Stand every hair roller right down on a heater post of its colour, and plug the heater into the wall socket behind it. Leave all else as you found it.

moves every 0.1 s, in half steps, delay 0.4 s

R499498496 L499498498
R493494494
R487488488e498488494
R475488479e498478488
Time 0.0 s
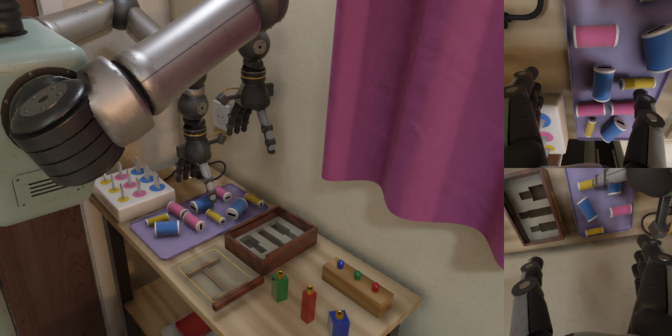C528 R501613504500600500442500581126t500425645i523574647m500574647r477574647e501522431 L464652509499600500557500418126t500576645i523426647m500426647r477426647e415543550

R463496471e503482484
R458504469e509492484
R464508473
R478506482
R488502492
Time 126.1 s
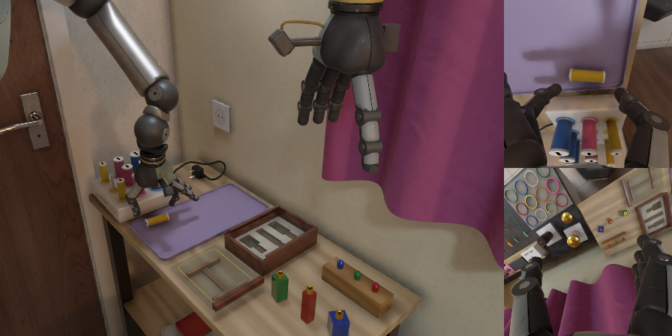C528 R527555378500600500474500597126t500425645i523574647m500574647r477574647e503460311 L438654485489598518412499452075t500547645i523398629m500455646r477399631e408530511

Le472524494
Le472526491
Le472524491
Le473524490
Le473526490
Le474526488
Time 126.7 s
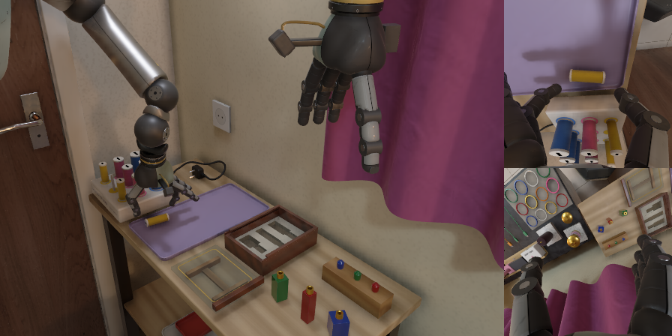C528 R527555378500600500474500597126t500425645i523574647m500574647r477574647e503460311 L439654485490598518412499452075t500547645i523398629m500455646r477399631e403534510

Le475528486
Le475528484
Le473530482
Le473530480
Le474532478
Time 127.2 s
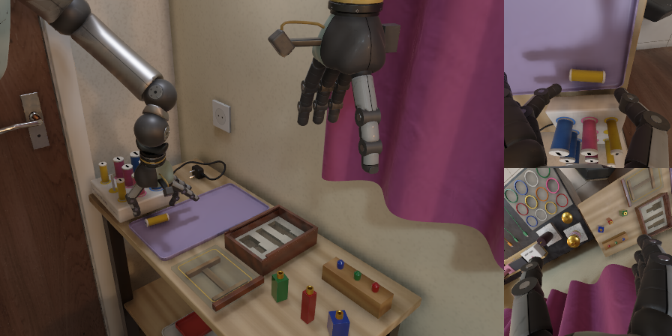C528 R527555378500600500474500597126t500425645i523574647m500574647r477574647e503460311 L438654485490598518412499452075t500547645i523398629m500455646r477399631e395540508

L500498497e474534475
Le474536471
Le474538468
Le474538465
Le474540461
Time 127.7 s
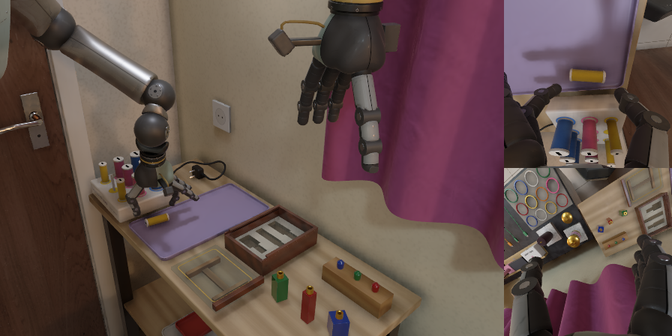C528 R527555378500600500474500597126t500425645i523574647m500574647r477574647e503460311 L438654485490598517412499452075t500547645i523398629m500455646r477399631e387548502

Le476542455
Le479544452
Le481544448
Le488532459
hold
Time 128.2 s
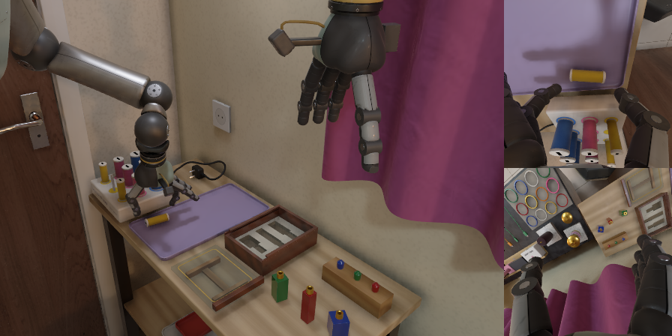C528 R527555378500600500474500597126t500425645i523574647m500574647r477574647e503460311 L438653485490598517412499452075t500547645i523398629m500455646r477399631e379558493

L500498497
hold
hold
L500512497t500499500m500501500
L501526498t500496500m500505500
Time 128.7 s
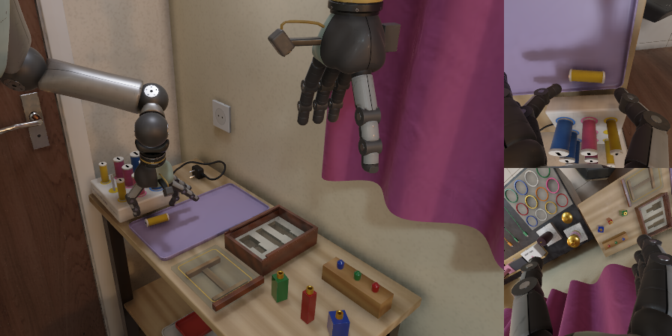C528 R527555378500600500474500597126t500425645i523574647m500574647r477574647e503460311 L438653485490598518412500452075t500547645i523398629m500455646r477399631e375564485

L501530498t500497500
L501526498t500489500i500504503m500516499r500501500
L498522499t500498500i500499500m500502500r500498498
L498518499t500495500i500499500m500506500r500498498
Lt500501500m500494501r500497498
hold
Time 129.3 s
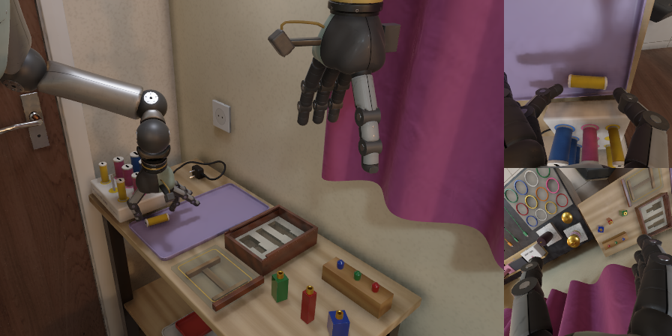C528 R527555378500600500474500597126t500425645i523574647m500574647r477574647e503460311 L439660485489598518412499452065t500544645i523398630m500461646r477400631e375565484

L498498499m500496500r500496497
Li500499499
Lt500498500m500502500
Lt500495500m500505500
hold
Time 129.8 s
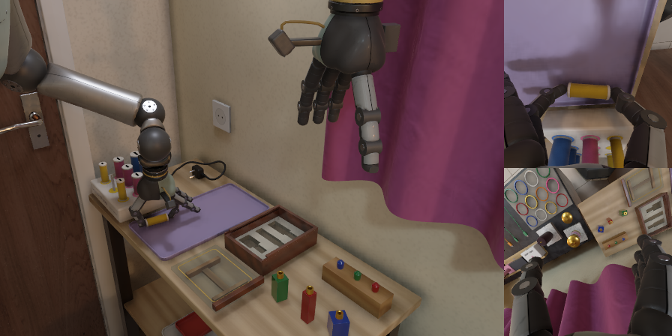C528 R527555378500600500474500597126t500425645i523574647m500574647r477574647e503460311 L439662485490598518412500452063t500541645i523399630m500460647r477400631e375565484

Lt500499500m500501500
Lt500494499i500499499m500510498r500500499
Lt500485497i500502502m500523495r500503502
Lt500477495i500505504m500534490r500505504
Li500507506m500532491r500506504
Lt500476494i500507506m500532490r500504503
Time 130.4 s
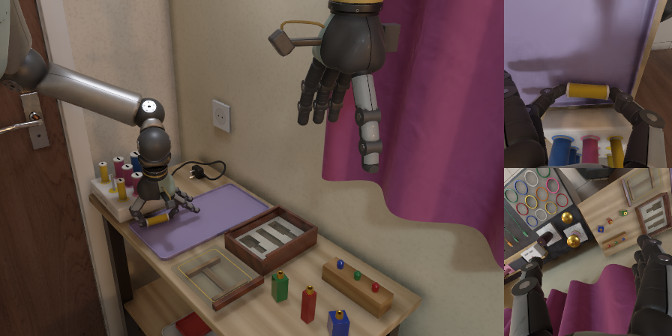C528 R527555378500600500474500597126t500425645i523574647m500574647r477574647e503460311 L439662485490598518412500452057t500538645i523399631m500463646r477399631e375564484

Lt500479495i500507505m500530491r500503502
Lt500481496m500527493
Lt500482497m500525494
Lt500483497m500524494r500499499
L500496497t500484497
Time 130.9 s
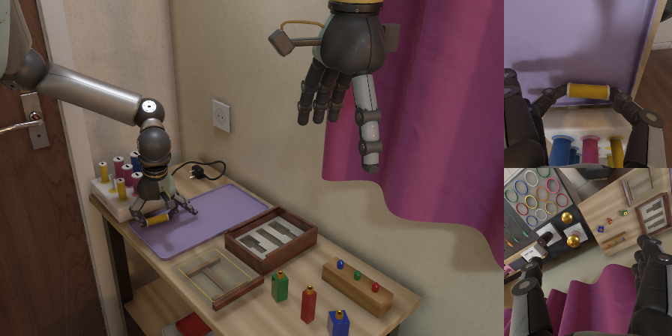C528 R527555378500600500474500597126t500425645i523574647m500574647r477574647e503460311 L439662485490598518412500452054t500537645i523408638m500466646r477411640e375564484

L503482500501498498500i500497498m500523495
L510468503505498494500
L526466512509494484500i500497498
L544474521514486478500
L562492527518474479500
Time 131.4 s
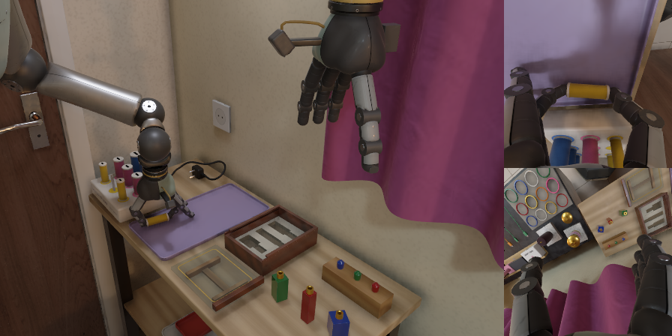C528 R527555378500600500474500597126t500425645i523574647m500574647r477574647e503460311 L439661485490598518413500451054t500537645i523414642m500465646r477416643e375564484

L575508526518464483500
L578512519507456498500
L577506508492452511500
L565504494478458516500
L549504484475470514500e618534426
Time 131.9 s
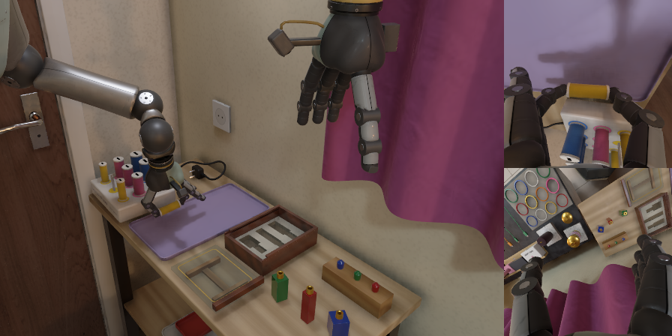C528 R527555378500600500474500597126t500425645i523574647m500574647r477574647e503460311 L453657491501595530425520437054t500537645i523414642m500465646r477416643e377565484

L526514485481484508500e572512461
L510522490489494504500
L500514497
hold
hold
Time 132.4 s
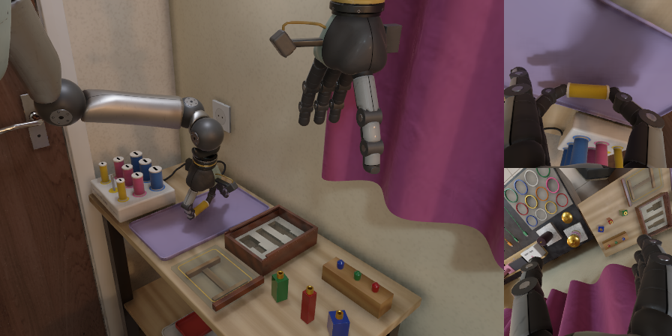C528 R528556378500600500474500597126t500425645i523574647m500574647r477574647e503460311 L468660491483598512448501415054t500537645i523414642m500465646r477416643e405578464

hold
hold
hold
L498498499t500492499i500499499m500512498r500497499
Lt500501500i500499500m500501500r500499500
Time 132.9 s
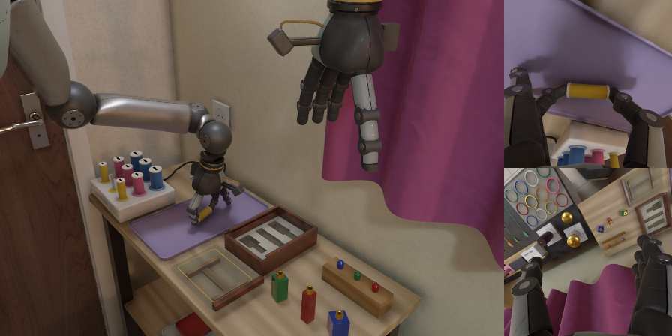C528 R527555378500600500474500597126t500425645i523574647m500574647r477574647e503460311 L469663490482598511448500415054t500537645i523414642m500465646r477416643e406578465

Lm500499500
Lt500501500r500502501
Lm500499500r500501500
Lt500501500r500499500
Lt500505500i500497498m500496500r500495497
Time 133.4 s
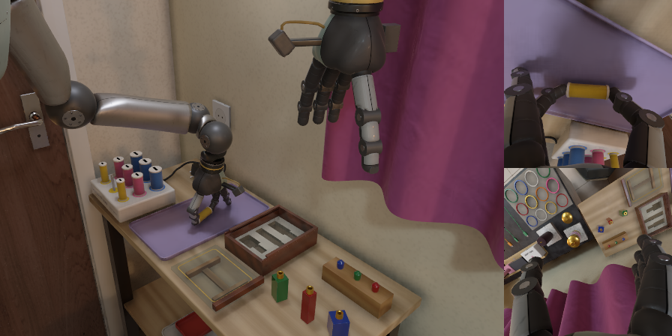C528 R527555378500600500474500597126t500425645i523574647m500574647r477574647e503460311 L469663491482598511448500415057t500538645i523414642m500464647r477415643e406578465

Lt500510500i500491494m500491500r500489493
Lt500508500i500489492m500493500r500489492
Lt500505500i500491493r500491493
Li500495496r500492494
Li500496497r500492494
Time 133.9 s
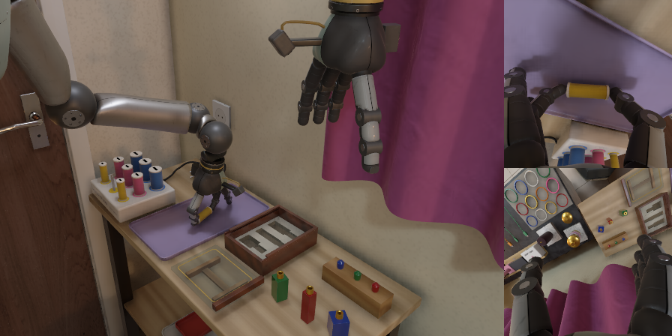C528 R527555378500600500474500597126t500425645i523574647m500574647r477574647e503460311 L469663491482598511448500415069t500544645i523408638m500457647r477410639e406578465

L498496499
L500492497i500496496
L500486497r500498498
L500478497i500496496
L498472499501492498500i500498498e504512468
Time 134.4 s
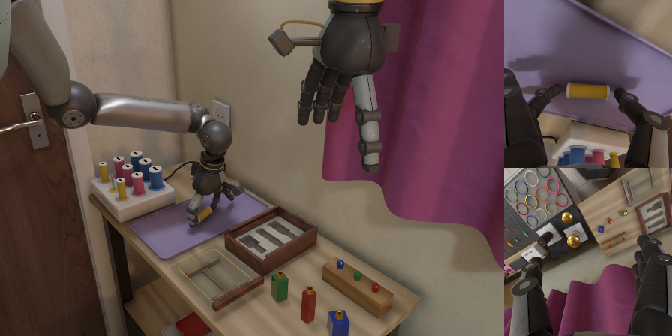C528 R527555378500600500474500597126t500425645i523574647m500574647r477574647e503460311 L469662491482598511448500415074t500547645i523402633m500455647r477399631e406578465

L500468497505482496500i500495496e502516457
L497470498511468498500e500512463
L498474499516454499500e502506474
L502482501516442499500e508504483
L502488504514436501500i500498498e516502489
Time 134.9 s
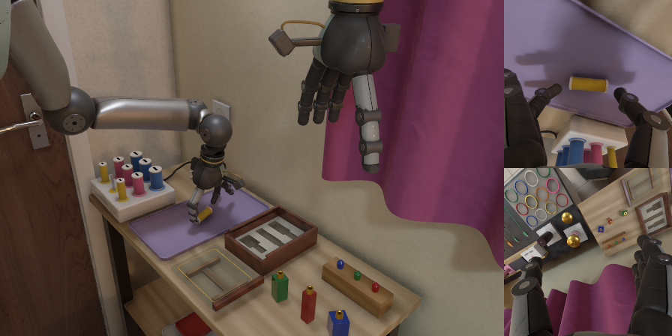C528 R527555378500600500474500597126t500425645i523574647m500574647r477574647e503460311 L469656491483598511456503410074t500547645i523402633m500455647r477399631e406580458

L504490505510434503500
L504492505506432505500
L501492506504432505500i500498498
L501492506500432503500
L501492506497432500500i500497497
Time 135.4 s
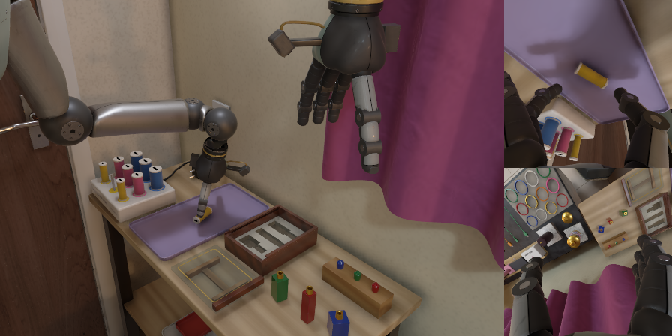C528 R527555378500600500474500597126t500425645i523574647m500574647r477574647e503460311 L469652492475596512506513401074t500547645i523399631m500455647r477399631e409582452

L502492507494434498500
L500492507495440496500
L500492507496448495500
L501492506496460495500
L502494507498476496500
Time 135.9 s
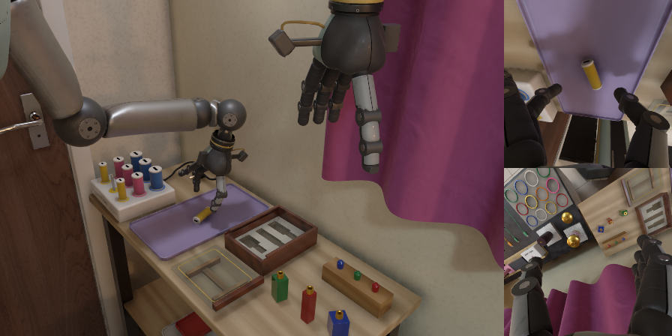C528 R527555378500600500474500597126t500425645i523574647m500574647r477574647e503459311 L470651494472595489568512428074t500547645i523399631m500455647r477399631e416581450

L502504504500488497500
L500520503
L499522502
L497512500
hold
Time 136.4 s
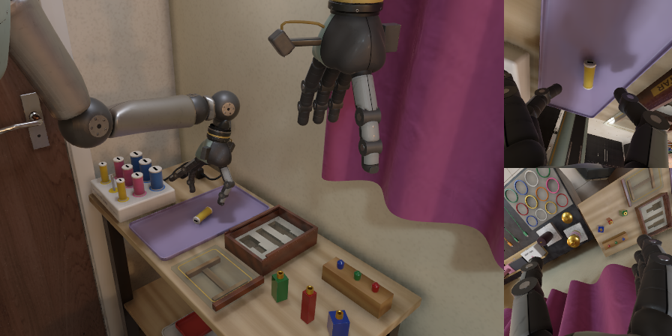C528 R527555377500600500474500597126t500425645i523574647m500574647r477574647e503459311 L471651495479596480585508449074t500547645i523399631m500455647r477399631e419580448

hold
hold
L499512502t500497500i500498498m500503500r500498498
L499526504t500493500m500507500
L499530504500502500500t500490500m500510500
L498528503t500488500m500512500r500498498
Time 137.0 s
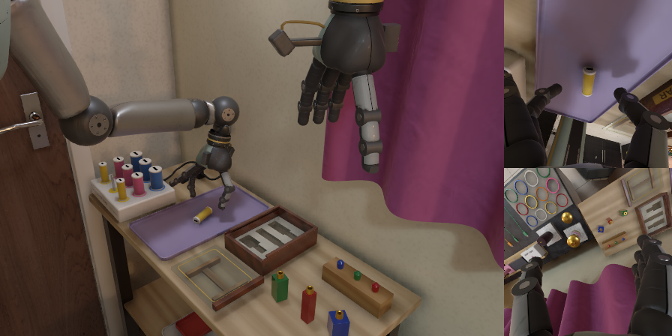C528 R527555378500600500474500597126t500425645i523574647m500574647r477574647e503459311 L471654495479596480586508449074t500547645i523399631m500455647r477399631e418580450

L497522500t500488500m500512500
L498518499t500488500m500512500e506492519
L498510499t500488500m500512500
Lt500488500m500512500
Lt500488500m500511500
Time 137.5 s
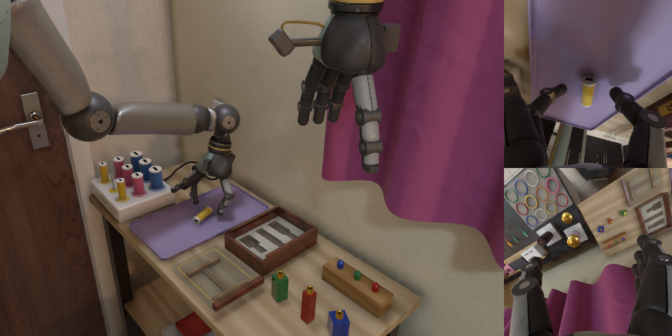C528 R527555378500600500474500597126t500425645i523574647m500574647r477574647e503460311 L471661497479596480585508448053t500537645i523400632m500466647r477400631e418579454

Lt500495500m500505500
Lt500494500m500504500
Lt500496499m500506498
Lt500488496i500500499m500518493r500501500
Lt500482492i500503502m500528486r500503503
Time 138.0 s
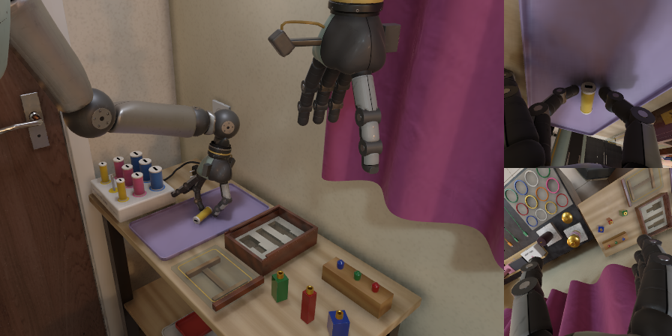C528 R527555377500600500474500597126t500425645i523574647m500574647r477574647e503459311 L471663496479596481585508448021t500521645i523400632m500483647r477400631e418579455

Lt500482492i500506505r500506505
Lt500489496i500506504m500517493r500506505
Lt500492497i500504503m500513495r500506505
Li500503502
Li500505503r500503502
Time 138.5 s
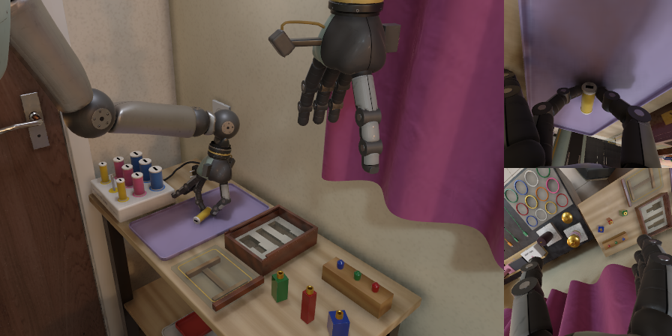C528 R527555378500600500474500597126t500425645i523574647m500574647r477574647e503459311 L471663496479596480585508448015t500519645i523405635m500486646r477403634e418579455

L498496499i500503502
L498484499506500495500i500503502
L497470498512500487500i500503501r500499499
L490452500520500477500i500501501
L485438504527502470500i500501500
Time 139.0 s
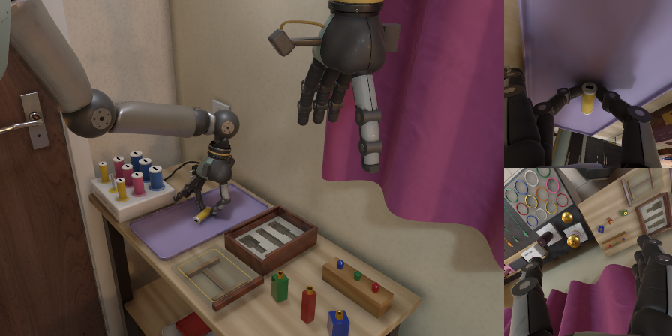C528 R527555378500600500474500597126t500425645i523574647m500574647r477574647e503459311 L471663496479596481585508448016t500519644i523412641m500485646r477412641e418579455

L480430507535502464500t500489496i500502501m500516493
L474428511537502460500t500487495i500499499m500519491
L471428516538504459500t500485494i500495497m500522489
L467430520538504459500t500483493m500525488e362490491
L464432521538504459500t500481492m500527486e340470517
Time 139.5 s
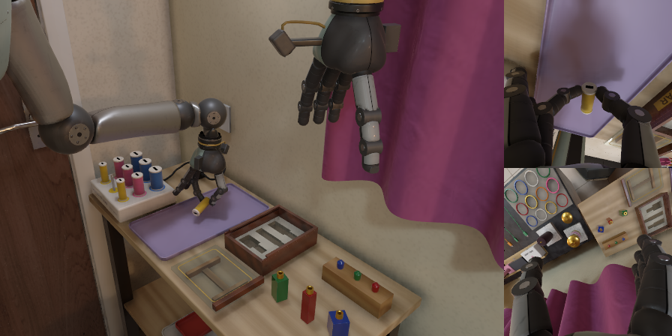C528 R527555378500600500474500597126t500425645i523574647m500574647r477574647e503459311 L469652498497600498586501448016t500519644i523414642m500485646r477415643e402585440

L461434518538506459500t500480491m500528485
L460436517538506459500
L455438516539506462500
L450440517539506464500
L441444516542506467500
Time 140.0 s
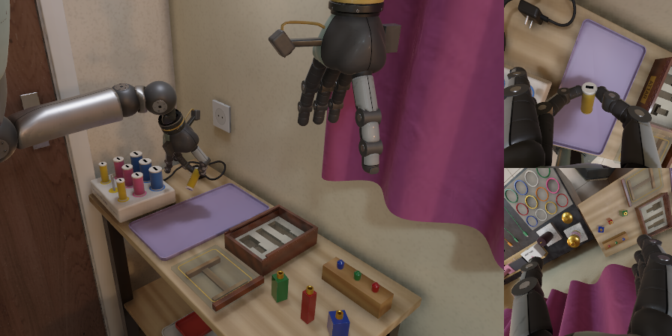C528 R527555378500600500474500597126t500425645i523574647m500574647r477574647e503460311 L461631504537586535581488443015t500519644i523412641m500486646r477416643e363579438

L432448514543506470500
L424454511540506473500
L414464508537506480500
L405476504535506486500e452444464
L400494500528506493500
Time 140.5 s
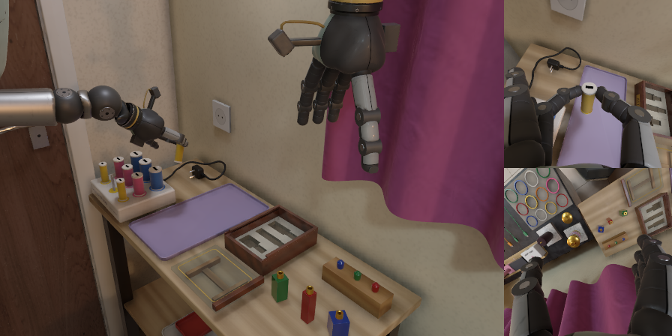C528 R527555377500600500474500597126t500425645i523574647m500574647r477574647e503460311 L447614509563552557573486433015t500518644i523411640m500486646r477416643e337564427

L398514499520504500500
L402534497512502501500t500483493m500525487
L410552497t500489496i500501500m500517493r500496498
L424564498t500492497m500513495
L438570499
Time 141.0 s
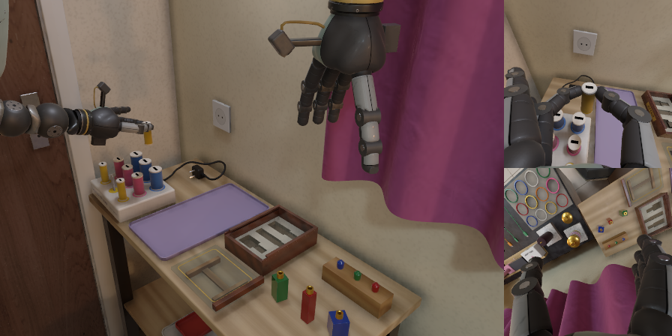C528 R527555377500600500474500597126t500425645i523574647m500574647r477574647e503460311 L422609510571529565568498427015t500518644i523411640m500486646r477416643e325549418

L460564500i500503502
L480550500i500505503
L491528498
Li500502501
hold
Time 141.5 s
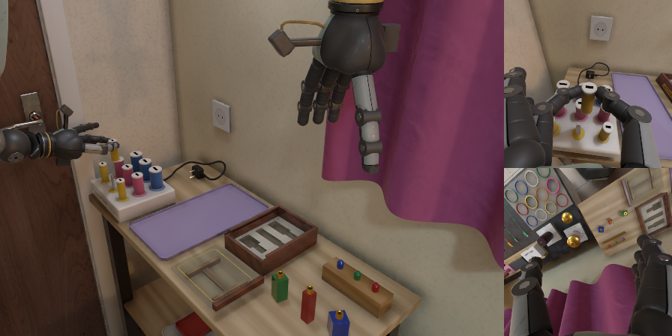C528 R527555378500600500474500597126t500425645i523574647m500574647r477574647e503460311 L404626510571527565568499426016t500519644i523413641m500485646r477412641e325550417

Li500501500
hold
L497502500500502500500
L497504500500504500500i500503501
L499506502
L499506502500502500500i500503501
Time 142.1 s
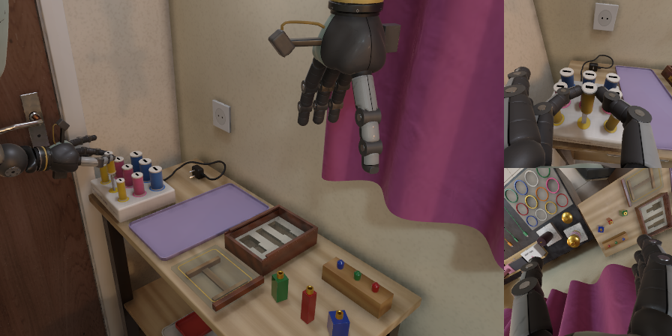C528 R527555377500600500474500597126t500425645i523574647m500574647r477574647e503460311 L403629510571527565568499426016t500519644i523418644m500485646r477412641e327551418

L498508499
L498508499
L498508499
L498508499
L498510499
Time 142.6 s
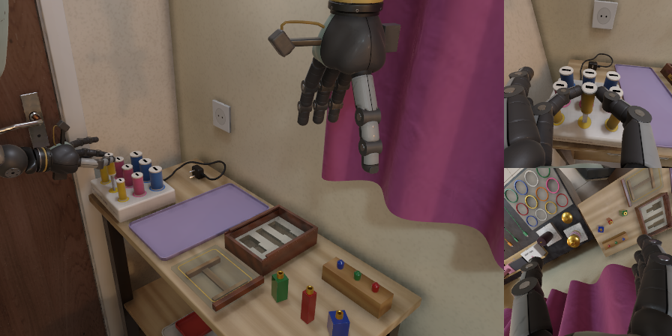C528 R527555378500600500474500597126t500425645i523574647m500574647r477574647e503460311 L403631511572528563566499425016t500519644i523421645m500485646r477412641e327552420

L498510499
L498510499
L498508499
L498508499
L498510499
